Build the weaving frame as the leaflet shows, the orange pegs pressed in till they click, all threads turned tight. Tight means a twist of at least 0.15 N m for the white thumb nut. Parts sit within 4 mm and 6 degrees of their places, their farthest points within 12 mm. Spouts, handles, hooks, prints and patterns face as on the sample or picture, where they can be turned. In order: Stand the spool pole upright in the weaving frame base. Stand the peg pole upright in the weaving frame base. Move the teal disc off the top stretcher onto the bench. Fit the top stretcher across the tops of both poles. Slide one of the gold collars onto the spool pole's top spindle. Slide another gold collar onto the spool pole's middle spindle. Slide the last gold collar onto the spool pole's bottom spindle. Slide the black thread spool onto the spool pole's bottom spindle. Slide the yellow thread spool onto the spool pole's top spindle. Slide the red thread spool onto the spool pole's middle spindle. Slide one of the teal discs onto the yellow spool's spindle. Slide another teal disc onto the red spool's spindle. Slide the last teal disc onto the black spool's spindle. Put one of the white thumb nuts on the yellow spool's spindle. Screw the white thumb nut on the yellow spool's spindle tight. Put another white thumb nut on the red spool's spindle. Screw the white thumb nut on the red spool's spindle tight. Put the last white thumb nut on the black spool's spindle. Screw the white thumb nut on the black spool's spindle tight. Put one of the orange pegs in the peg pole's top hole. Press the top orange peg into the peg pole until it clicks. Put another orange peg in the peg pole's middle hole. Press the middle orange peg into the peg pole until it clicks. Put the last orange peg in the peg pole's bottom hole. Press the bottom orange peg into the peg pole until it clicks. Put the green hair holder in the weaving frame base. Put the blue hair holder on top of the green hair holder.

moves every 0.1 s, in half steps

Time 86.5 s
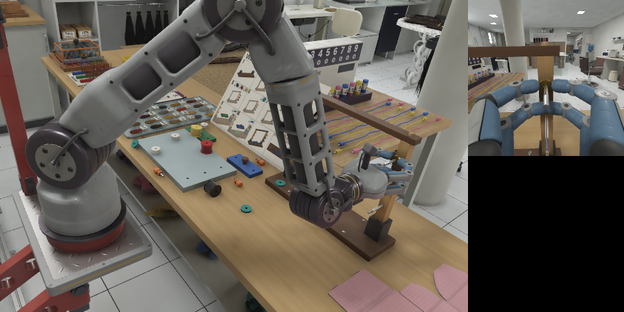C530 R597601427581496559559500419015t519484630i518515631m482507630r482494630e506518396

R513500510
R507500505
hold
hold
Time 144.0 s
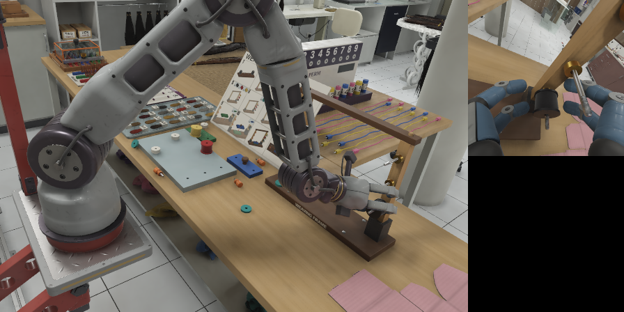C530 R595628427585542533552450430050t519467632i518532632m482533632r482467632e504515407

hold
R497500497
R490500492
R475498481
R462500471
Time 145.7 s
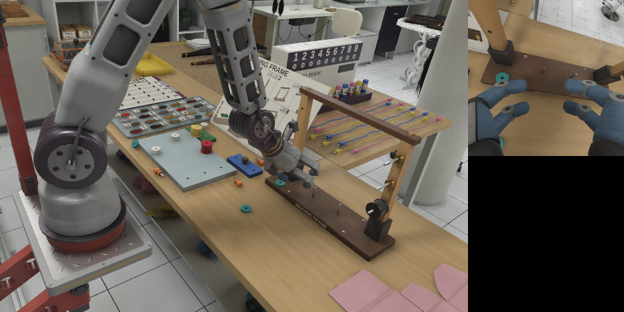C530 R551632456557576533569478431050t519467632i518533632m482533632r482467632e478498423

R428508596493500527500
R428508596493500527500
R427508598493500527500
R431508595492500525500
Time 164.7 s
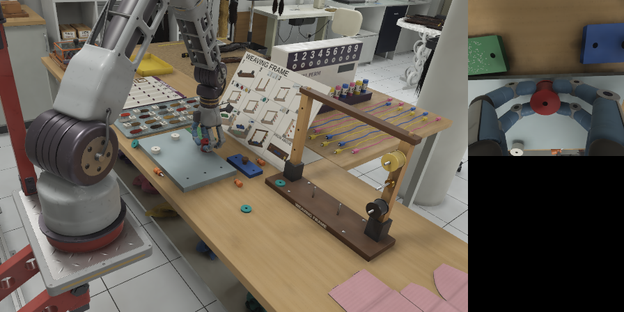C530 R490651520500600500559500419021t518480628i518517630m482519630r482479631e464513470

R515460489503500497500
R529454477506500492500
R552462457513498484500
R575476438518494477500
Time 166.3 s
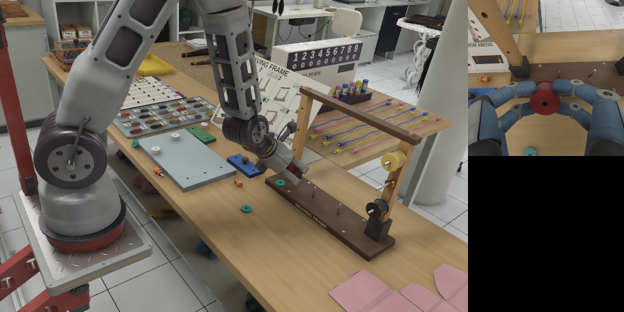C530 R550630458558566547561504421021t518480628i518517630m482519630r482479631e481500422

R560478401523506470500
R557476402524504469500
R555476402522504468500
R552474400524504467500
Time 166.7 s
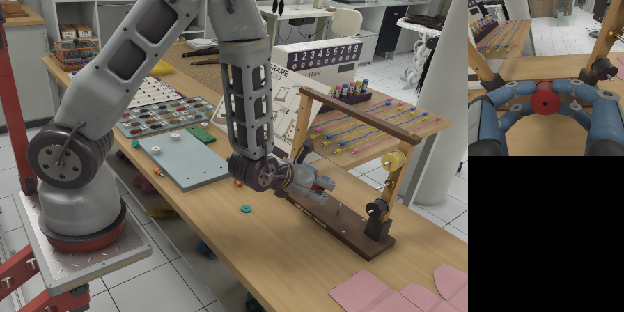C530 R562624437572542555559504419021t518480628i518517630m482519630r482479631e492505406

R550472399526502463500
R547472400525500460500
R541474406522500462500
R533478419519500465500
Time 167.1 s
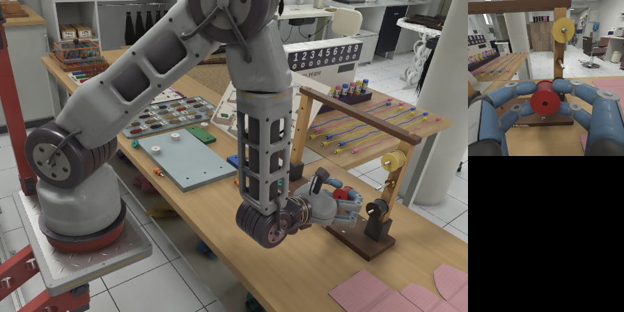C530 R572617417580510559560502420021t518480628i518517630m482519630r482479631e502517387

R521484444515498474500
R510492470508498486500
R505496489502500494500
hold
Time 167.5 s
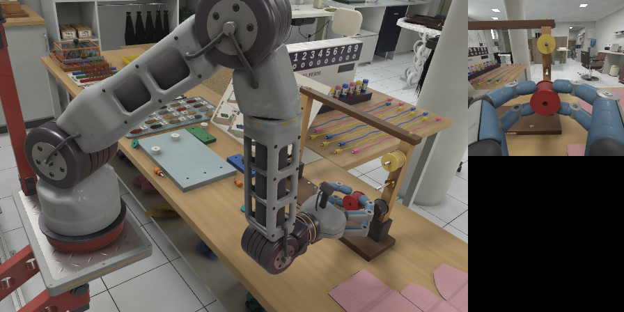C530 R574615411580500560560501420021t518480628i518517630m482519630r482479631e506523379

hold
R500502500
hold
R500500500
R503498503
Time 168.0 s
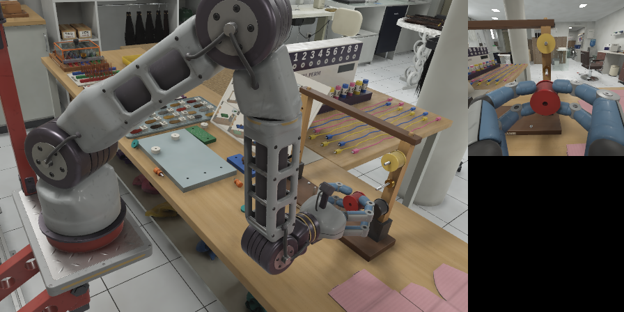C530 R574615411580500560560501420021t518480628i518517630m482519630r482479631e506523379

R510496506500498500500
R523492514
R533488520499496502500
R536488523499496502500
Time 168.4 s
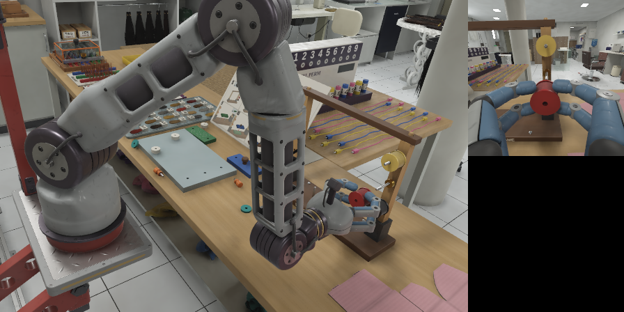C530 R579614414579500562562501421021t518480628i518517630m482519630r482479631e506522382

R532492522
R525496519500498500500
R518498514
R513500510
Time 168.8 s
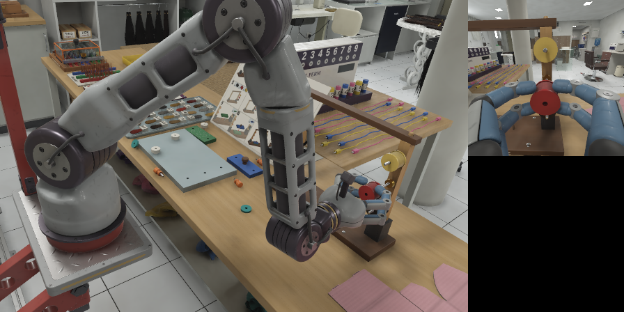C530 R584613417578501563563501422021t518480628i518517630m482519630r482479631e507522386

R511500509
R513498510
R518498514
R523498518
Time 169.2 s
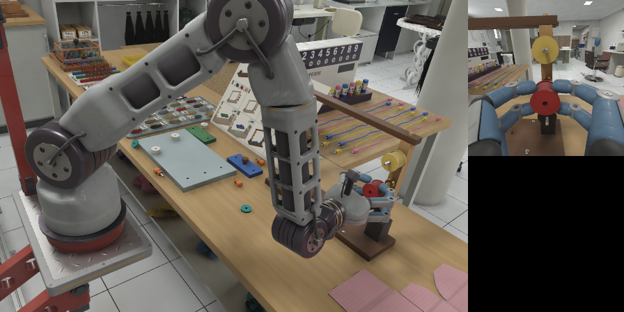C530 R587613420578501563563501422021t518480628i518517630m482519630r482479631e509523388

R525498519
R523498518
R523498518
R521496517
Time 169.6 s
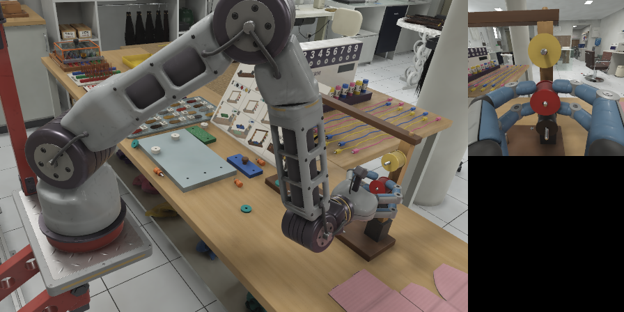C530 R592613424578501563563501422021t518480628i518517630m482519630r482479631e510524391

R514496512
R508496507
hold
hold
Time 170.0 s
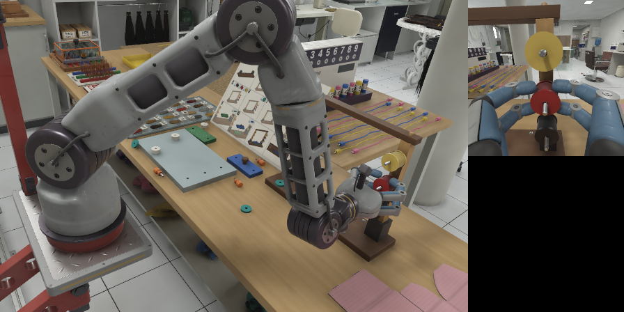C530 R595613425578501563563501422020t518480628i518516630m482520630r482479631e511525392

hold
R499498502t500499501i500497499m500495498r500507497
Rt500496501i500503500m500500499r500501498
Rt500493502i500509501m500506500r500495499
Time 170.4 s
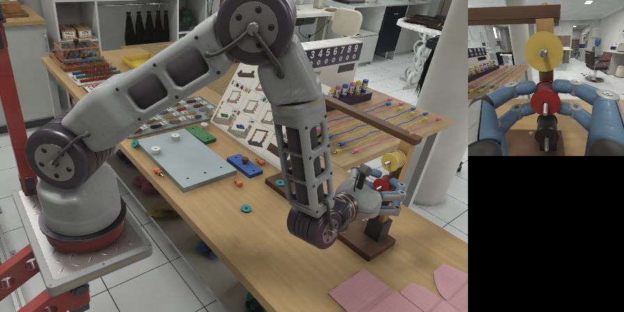C530 R595613425578501563563501422022t518479629i518517630m482520631r482480631e511525392

R500498500t500493502i500511501m500508500r500492500
Ri500509501m500508500r500492500
Ri500505500m500504500r500496500
hold
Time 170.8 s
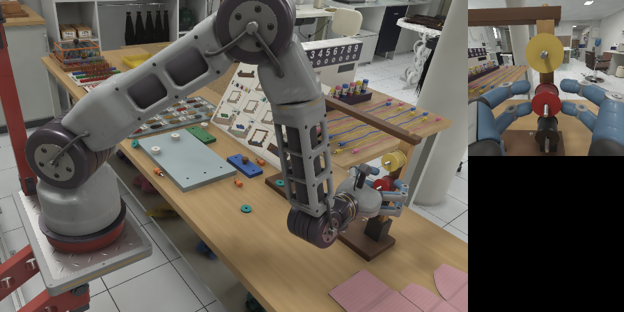C530 R595613425578501563563501422039t518472631i518527631m482528630r482472631e511524392

hold
hold
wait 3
R495500496
R489500491
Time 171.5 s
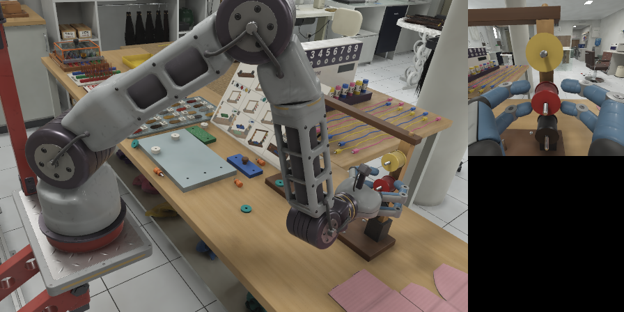C530 R594613425578501563563501422040t518472631i518528631m482528630r482472631e511524392

R475500481
R462502471
R452502465499502502500
R449504471497502503500
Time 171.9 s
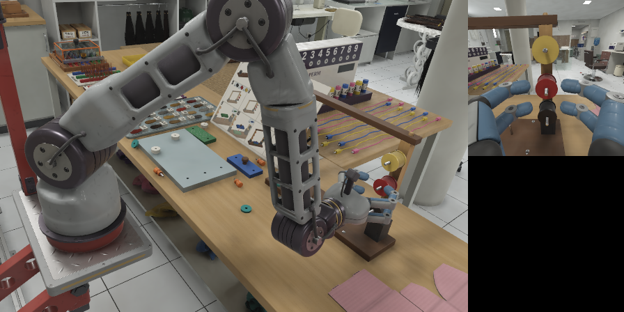C530 R585613419578502562562501422040t518472631i518528631m482528630r482472631e508522388

R450510495487506510500
R453518524475512518500
R452528558463516526500
R450538581454518533500
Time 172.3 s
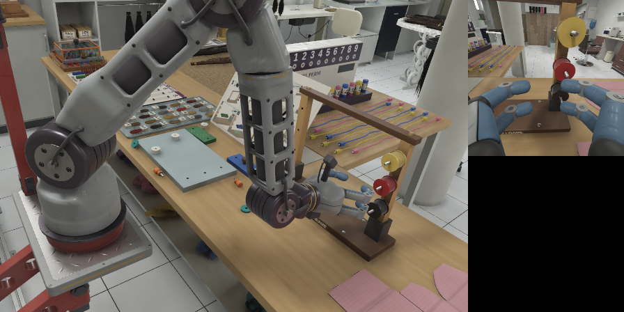C530 R575619426582526552555492417040t518472631i518528631m482528630r482472631e500513394

R447542593451514536500
R443544596454510539500
R445544596457506541500
R445544598464502541500
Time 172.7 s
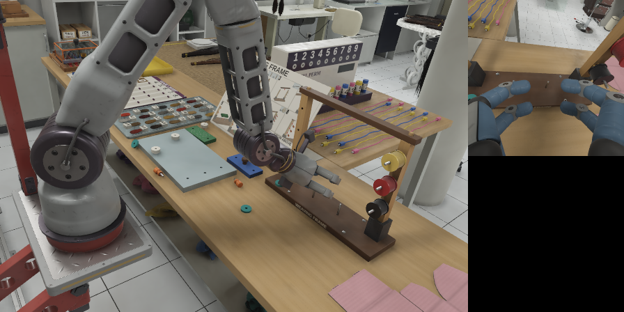C530 R563629445572562532554479419040t518472631i518528631m482528630r482472631e487502416

R445546598473502545500
R445546598480502550500
R445546598487502553500
R449544594491504553500
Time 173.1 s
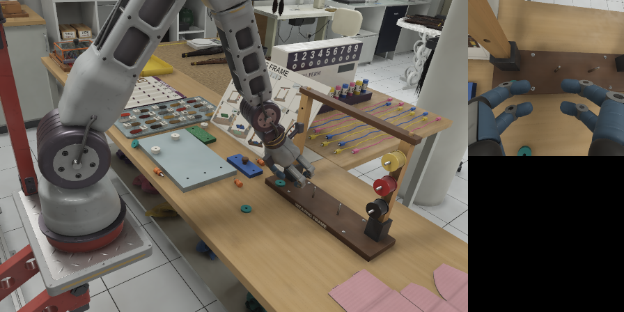C530 R551640466545587521559488420040t518472631i518528631m482528630r482472631e482502431

R459536574495504543500
R469524554498502532500
R479512535500502522500
R490506520
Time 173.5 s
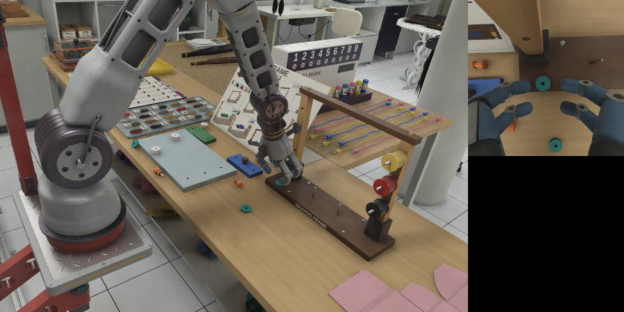C530 R544645476526595518559499419040t518472631i518528631m482528630r482472631e484506438

R497502507500500504500
R499502502
hold
hold
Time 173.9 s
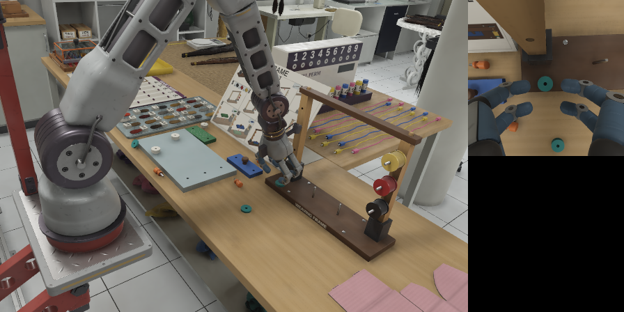C530 R544646476525595518559500419040t518472631i518528631m482528630r482472631e484506439

R500508500
R498520499
R497536501
R497544503
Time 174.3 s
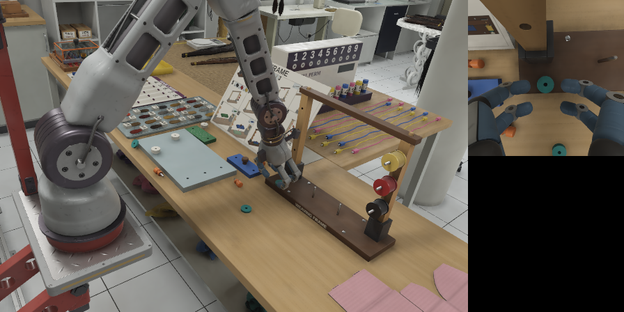C530 R544651476525595518559500419040t518472631i518528631m482528630r482472631e487508440

R497544501
R498534499
R500520500
R500510500
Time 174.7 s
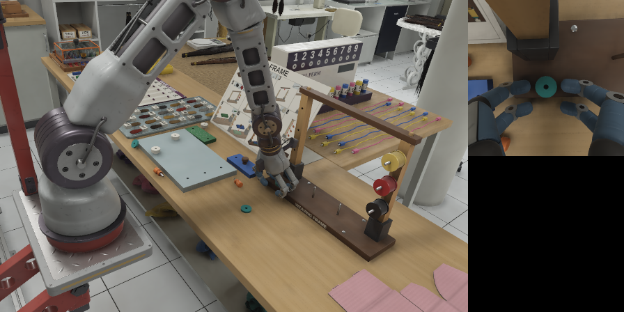C530 R544657476525595518559499419040t518472631i518528630m482528630r482472631e491513443

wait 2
Rt501500500
hold
Rt500504500i500499500m500498500r500502500
Rt500508500i500495501m500495500r500505500
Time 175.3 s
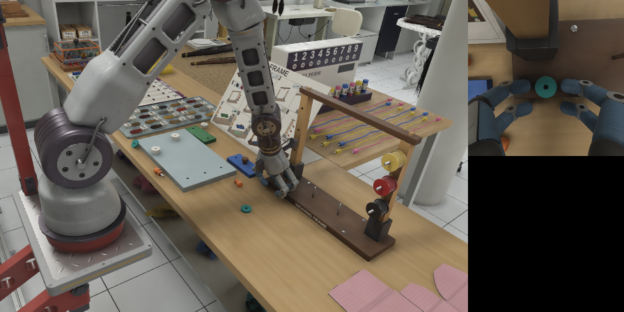C530 R544657476526595518559499419039t519473631i518528630m482528630r482472631e491513443

Rt500510500i500492501m500492500r500508500
Rt500509500i500489501m500490500r500510500
R499502502t500507500i500489500m500489500r500511500
Rt500493500i500501500m500495500r500505500
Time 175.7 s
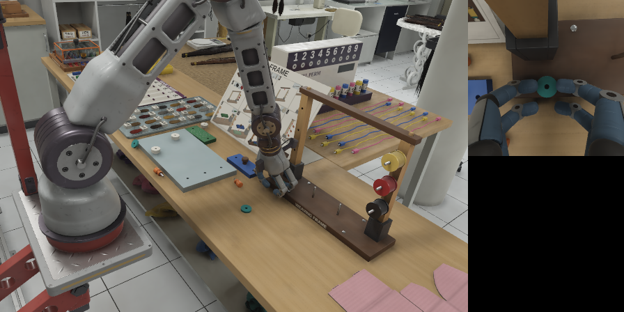C530 R544657476526595518559499419023t519482631i518521631m482518631r482482631e491513443

Rm500495500r500505500
Rt500498499i500496499m500499499r500501499
Rt500504499i500492498m500496498r500505498
Rt500506499m500496498
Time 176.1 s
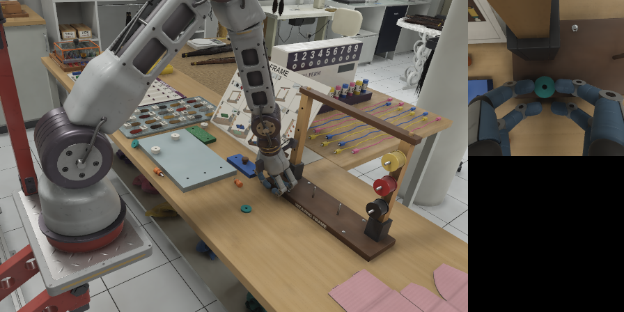C530 R543657476526595518559499419024t519478630i518518630m482514630r482487630e491513443

Rt500505499i500494498m500496498r500504498
Ri500494498m500497499r500503499
hold
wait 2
R500500500
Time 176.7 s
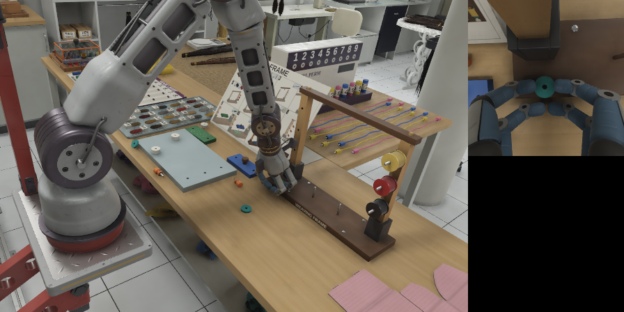C530 R543657476525595518559500419022t519480630i518518630m482510628r482491628e491513443

R500496500
R501484498
R502470496501500498500
R508450481500500489500i500495499m500501501r500499501
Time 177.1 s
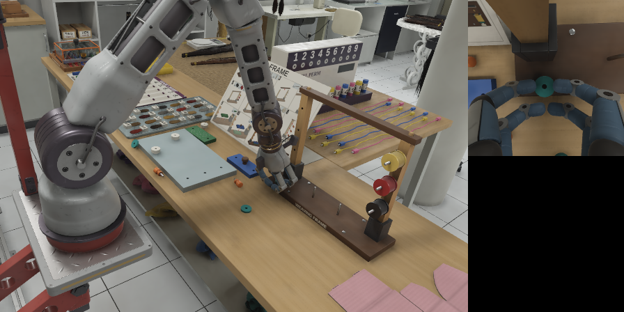C530 R544654476526595519559500419022t519480631i518517630m482510628r482491628e489510442

R518438462500500478500t500503499i500497499m500502501r500498501
R531436439503498462500
R541444422504496448500
R545444411511496442500i500496498
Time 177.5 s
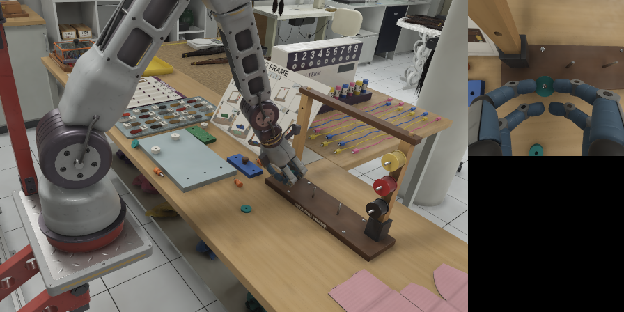C530 R550641465549585521559486420021t519480631i518517631m482511629r482490629e482503433

R545444406516498444500
R546446409521500448500
R545446410529502451500
R547448411534500453500i500495498m500499500r500501500
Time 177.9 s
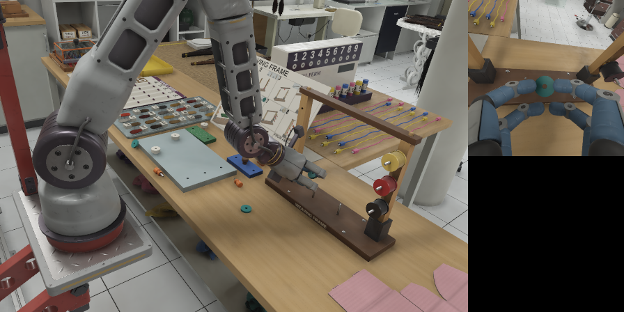C530 R560627446576556533552479417021t519480631i518517631m482511629r482489629e485502419

R547450411541498454500t500503498r500501499
R544452414544498455500t500506498i500492497m500496499r500504499
R542456418546494456500
R543458422546490456500
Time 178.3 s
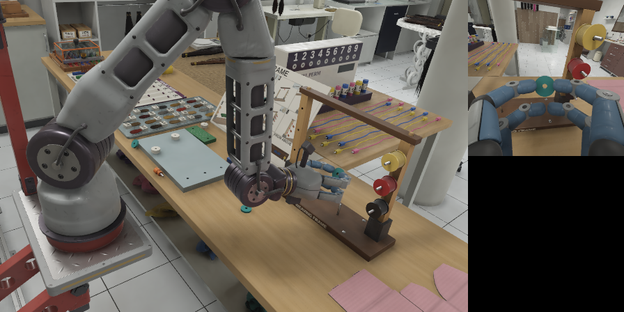C530 R570615429587516547549490413021t519480631i518518631m482508628r482492628e500512401

R541462426545486458500r500501500
R535468435538484459500
R527474444532484464500
R518484462521488474500
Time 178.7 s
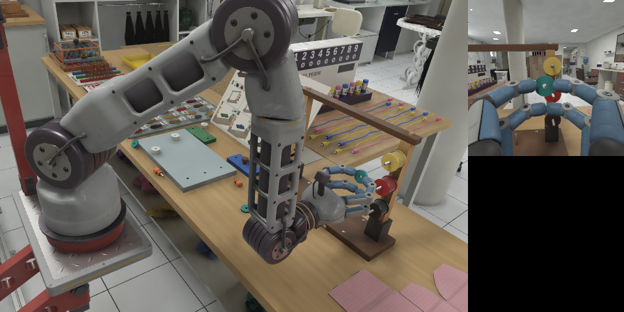C530 R577606416580477556557501418021t519480632i518517631m482508628r482493628e511527385

R510494480511494485500t500505497i500493497r500499500
R505500493t500504498i500494498m500502501r500498501
R503502497501500498500
hold
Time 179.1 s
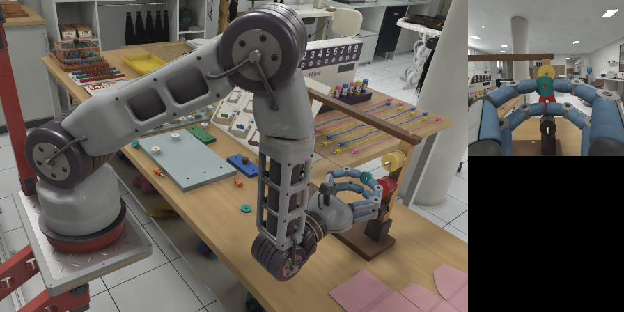C530 R578605413576469557560501420021t519480631i518518632m482509629r482492629e514531382

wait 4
R502500501
hold
hold
hold
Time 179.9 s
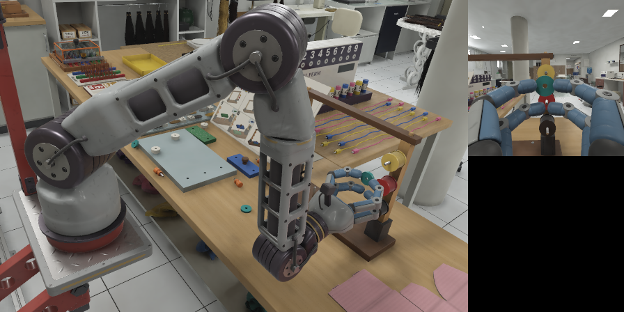C530 R578605413576469557560501420021t519480631i518518632m482510629r482491629e514531382

R505496504
R511490509
R522482515499498502500
R527478518498498504500
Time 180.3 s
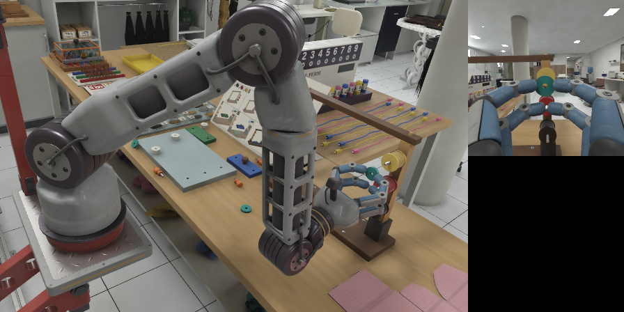C530 R582603415576470557561501420021t519480631i518518632m482510629r482491629e513530384

R529480518
R525488517
R521496517
R514498512
